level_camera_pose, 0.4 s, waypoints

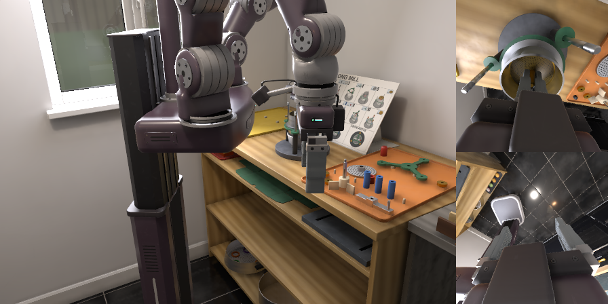R 131 273 590, 0 100 0, -12 0 -99, 94. L 275 431 1446, -1 100 -1, 52 0 -85, 11. Base. Camera 572, -2 36 93, 100 5 0
R533568398500600500488500401094 L569608612499600499552500415011 B500500500

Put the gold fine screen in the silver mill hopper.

L569614612499600500552500415000
